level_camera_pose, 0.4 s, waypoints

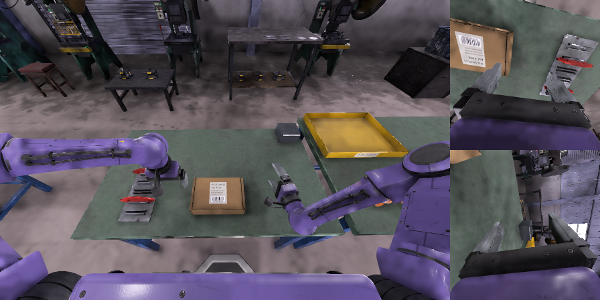R 217 573 343, -18 19 97, -4 -98 19, 94. L -200 515 266, 0 100 3, -100 0 -1, 94. Base. Head 0 50. Camera 707, 0 77 64, 100 0 0
R554643336482519597496402519094 L450629316500600503400500499094 B500500500 E500500

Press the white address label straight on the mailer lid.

done
